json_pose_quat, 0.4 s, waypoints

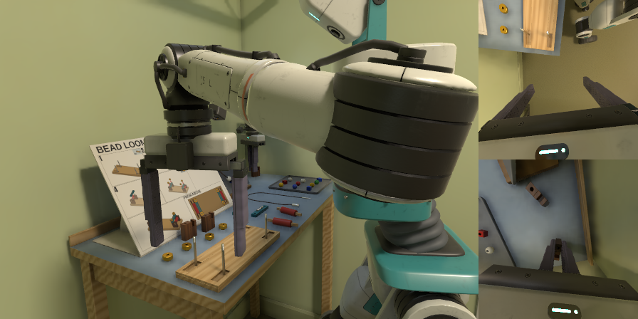R 482 -643 40, 0 0 -100, 79 -61 1, 15. L 350 360 149, 0 0 -100, -100 3 0, 128. Base. Camera 165 774 358, 26 -95 -18, -97 -26 -4
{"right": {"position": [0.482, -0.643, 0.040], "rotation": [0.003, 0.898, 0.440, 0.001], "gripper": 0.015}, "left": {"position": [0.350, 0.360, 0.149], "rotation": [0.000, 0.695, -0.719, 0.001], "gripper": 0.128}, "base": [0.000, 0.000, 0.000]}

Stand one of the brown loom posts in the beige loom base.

{"right": {"position": [0.463, -0.575, 0.089], "rotation": [0.000, 0.889, 0.457, 0.000], "gripper": 0.001}}
